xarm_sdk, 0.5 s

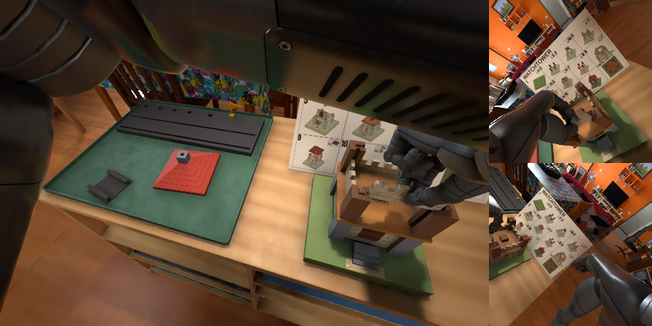R 429 -432 307, 0 0 -100, 98 22 0, 96, tips 15 -12 123, 21 106 124, 4 106 125, -13 107 122, -28 104 102. L 429 -160 190, 5 6 -100, -99 13 -4, 1, tips 15 -38 124, 23 -54 125, 7 -54 125, -10 -39 58, -22 -41 51. Base. Camera 249 13 421, 65 16 -74, 17 -98 -6
right.set_servo_cartesian([429.0, -431.6, 306.7, -180.0, -0.1, 102.7])
right.set_gripper_position(850)
right.move_thumb(15.0, -12.1, 123.1)
right.move_index(21.1, 105.6, 124.2)
right.move_middle(4.0, 106.3, 125.3)
right.move_ring(-12.5, 106.7, 121.6)
right.move_little(-28.1, 104.4, 102.2)
left.set_servo_cartesian([428.8, -160.2, 189.9, -177.5, 3.7, -97.4])
left.set_gripper_position(6)
left.move_thumb(14.8, -38.0, 124.3)
left.move_index(22.9, -53.7, 125.5)
left.move_middle(7.0, -53.8, 124.8)
left.move_ring(-10.2, -38.6, 57.7)
left.move_little(-21.8, -41.3, 51.2)
base.move(0.0, 0.0, 0.0)

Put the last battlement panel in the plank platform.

right.set_servo_cartesian([428.9, -431.4, 306.8, -180.0, 0.0, 102.7])
right.move_thumb(14.9, -12.0, 123.1)
left.set_servo_cartesian([429.2, -160.3, 164.8, -177.5, 3.6, -97.4])
left.set_gripper_position(0)
left.move_thumb(16.9, -56.0, 117.6)
left.move_index(21.5, -43.3, 121.6)
left.move_middle(5.8, -44.3, 120.4)
left.move_ring(-10.3, -38.5, 57.8)
left.move_little(-20.9, -40.5, 52.0)
base.move(0.0, 0.2, 0.0)
